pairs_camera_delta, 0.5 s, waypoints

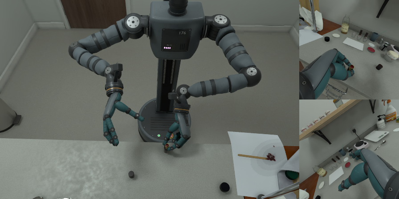R -70 100 669, 68 73 -8, -68 58 -45, 96, tips 15 -12 123, 21 106 124, 4 106 125, -13 107 122, -28 104 102. L 73 181 795, -62 75 24, -60 -65 47, 3, tips 15 -34 125, 15 -61 126, 6 -43 74, -10 -40 66, -21 -39 60. Camera 800, 0 -58 -81

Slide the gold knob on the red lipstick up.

R: position x=+0 y=+0 z=+0 | L: position x=+0 y=+0 z=+0 grip=-3 thumb thumb_x=+2 thumb_y=-12 thumb_z=-4 index index_x=+2 index_y=+12 index_z=-4 middle middle_x=+0 middle_y=+0 middle_z=-5 ring ring_x=+0 ring_y=+0 ring_z=-5 little little_x=+1 little_y=-1 little_z=-4
